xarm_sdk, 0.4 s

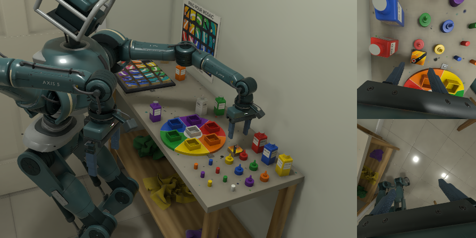R 361 -411 300, 0 0 -100, 0 -100 0, 110. L 630 175 87, 1 0 -100, -70 -71 -1, 60. Base. Camera 755 -1108 923, -24 81 -53, 94 32 7
right.set_servo_cartesian([360.9, -411.0, 300.5, -180.0, 0.0, 0.0])
right.set_gripper_position(850)
left.set_servo_cartesian([629.8, 174.8, 87.2, -179.6, -0.1, -44.6])
left.set_gripper_position(464)
base.move(0.0, 0.0, 0.0)

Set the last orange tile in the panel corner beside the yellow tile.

left.set_servo_cartesian([630.3, 167.9, 36.8, -179.6, -0.1, -44.6])
base.move(0.0, 0.1, 0.0)
